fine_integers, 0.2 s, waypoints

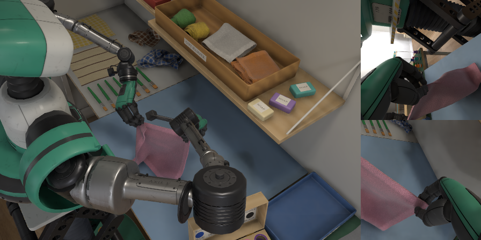R 397 -88 210, -2 -1 -100, 78 63 -2, 0, tips 16 43 122, 20 57 125, 4 56 124, -13 53 121, -27 55 109. L 302 70 206, 24 -56 -79, 91 42 -2, 0, tips 19 -44 122, 21 -59 126, 4 -54 124, -12 -52 121, -28 -54 109. Base. Camera -26 -653 1092, 38 55 -75, 83 -56 1
39703,-8811,21003,-13470,-28235,231,0,1581,4267,12242,2048,5744,12485,399,5599,12396,-1293,5325,12130,-2700,5470,10912,30198,7040,20643,13714,21488,-4915,0,1893,-4434,12238,2110,-5938,12576,378,-5438,12427,-1208,-5210,12143,-2780,-5359,10905,0,0,0

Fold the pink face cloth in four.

41316,-8321,19757,-13435,-28157,419,0,1673,5259,11846,2011,4952,12199,409,5428,12317,-1294,5320,12132,-2709,5533,10912,31729,7597,19402,13453,21690,-5073,0,1682,-5483,11841,2048,-4834,12178,422,-5243,12282,-1209,-5204,12144,-2776,-5354,10906,-7,0,-1
